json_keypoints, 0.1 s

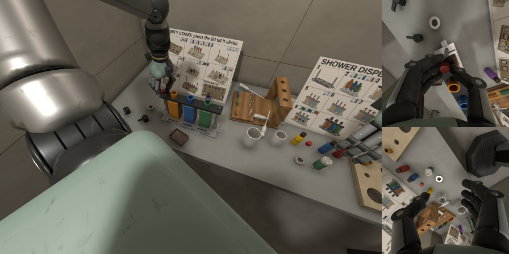R 550 -122 249, -1 0 -100, -98 21 1, 66, tips 0 -43 145, 23 41 147, 0 41 147, -23 41 147. L 373 490 160, -5 4 -100, 99 -10 -5, 15, tips 0 16 145, 23 -11 146, 0 -17 147, -23 -12 146. Base. Head 45 55. Camera 104 53 601, 40 41 -82, 71 -70 0
{"right": {"points": [550.7, -121.8, 369.0, 591.8, -131.1, 248.7, 507.7, -112.9, 249.3], "thumb": [0.0, -42.9, 144.9], "index": [23.0, 40.8, 146.7], "middle": [0.0, 40.9, 146.6], "ring": [-23.0, 40.9, 146.7]}, "left": {"points": [378.5, 485.7, 279.5, 390.5, 488.7, 158.8, 355.5, 492.1, 160.6], "thumb": [0.0, 16.2, 145.1], "index": [23.0, -10.7, 145.6], "middle": [0.0, -16.7, 146.7], "ring": [-23.0, -12.4, 145.9]}, "base": [0.0, 0.0, 0.000], "head": [0.792, 0.959]}

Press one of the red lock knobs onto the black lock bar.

{"right": {"points": [551.1, -121.5, 368.8, 592.4, -130.9, 248.5, 507.9, -112.6, 249.1], "thumb": [0.0, -43.6, 145.2], "index": [23.0, 41.2, 146.7], "middle": [0.0, 41.2, 146.7], "ring": [-23.0, 41.3, 146.7]}, "left": {"points": [378.4, 485.4, 275.8, 382.6, 489.1, 155.5, 362.6, 491.0, 156.5], "thumb": [0.0, 11.2, 143.1], "index": [23.0, -10.5, 145.6], "middle": [0.0, -9.6, 144.8], "ring": [-23.0, -11.4, 145.9]}, "head": [0.791, 0.960]}
